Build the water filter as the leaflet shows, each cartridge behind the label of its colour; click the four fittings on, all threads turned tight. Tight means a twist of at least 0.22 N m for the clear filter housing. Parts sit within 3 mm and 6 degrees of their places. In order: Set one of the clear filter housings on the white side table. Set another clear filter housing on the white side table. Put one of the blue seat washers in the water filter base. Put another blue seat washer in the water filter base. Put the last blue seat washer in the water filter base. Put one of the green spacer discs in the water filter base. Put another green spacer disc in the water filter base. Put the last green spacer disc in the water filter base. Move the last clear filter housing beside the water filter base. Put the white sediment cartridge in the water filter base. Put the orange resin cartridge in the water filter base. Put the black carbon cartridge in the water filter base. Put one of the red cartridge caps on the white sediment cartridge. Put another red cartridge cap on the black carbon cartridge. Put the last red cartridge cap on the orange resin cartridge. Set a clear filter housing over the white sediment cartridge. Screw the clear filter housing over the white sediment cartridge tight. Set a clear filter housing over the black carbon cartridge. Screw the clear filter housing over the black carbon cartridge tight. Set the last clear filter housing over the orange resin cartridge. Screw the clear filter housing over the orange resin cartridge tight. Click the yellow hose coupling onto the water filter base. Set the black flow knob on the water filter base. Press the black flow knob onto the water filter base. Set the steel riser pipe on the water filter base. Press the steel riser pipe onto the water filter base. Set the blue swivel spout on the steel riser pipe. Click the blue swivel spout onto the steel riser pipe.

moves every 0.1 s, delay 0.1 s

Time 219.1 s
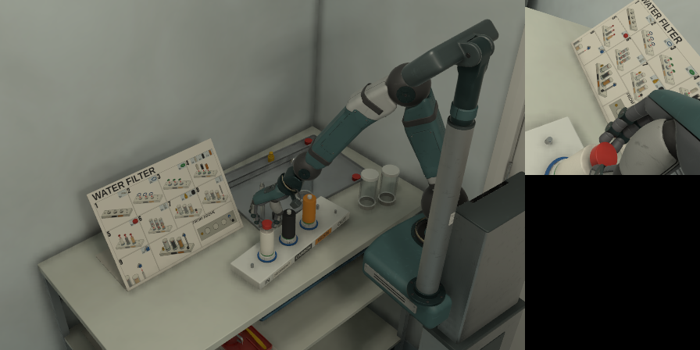C537 R501804589503600498405503530023t515526624i524564625m507565625e582682569

R500506500
R500502500500500500500
hold
hold
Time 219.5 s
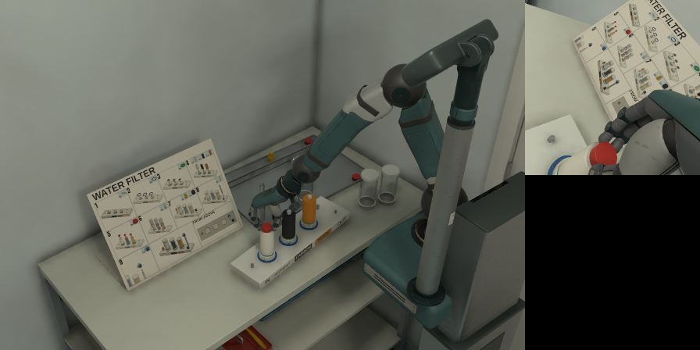C537 R500806589503600498405504530023t516526624i525564626m507565625e579683570

Rt500508499i499497499m499497499
Rt500503500i500499500m500499500
Rt500499500i500501500m500501500
Rt500497500i500503500m501503500
Rt500495500i500505500m500505500
